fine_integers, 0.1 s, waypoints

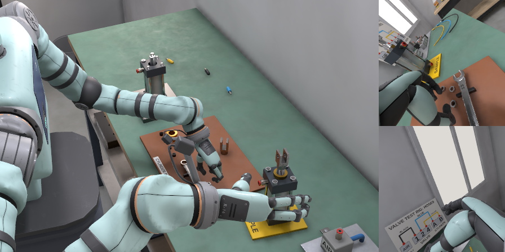R 411 -419 490, 72 57 -39, 63 -77 4, 81, tips 13 -10 103, 18 89 104, 3 90 105. L 450 79 39, 0 1 -100, -52 86 1, 14, tips 14 -21 91, 14 -58 92, 6 -36 63. Base. Camera 161 -938 1066, 18 76 -62, 97 -25 -3
41103,-41933,49044,-22189,-8241,-14958,8060,1260,-1034,10330,1784,8897,10428,338,8962,10529,45036,7881,3869,8445,-30225,-97,1368,1423,-2076,9089,1414,-5779,9151,557,-3629,6254,0,0,0

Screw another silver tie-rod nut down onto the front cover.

41117,-41859,49006,-22202,-8253,-14978,8060,1258,-1032,10331,1784,8896,10429,337,8961,10529,45036,7881,2369,8452,-30221,-95,1361,1425,-2057,9090,1417,-5796,9146,558,-3630,6264,5,-1,0
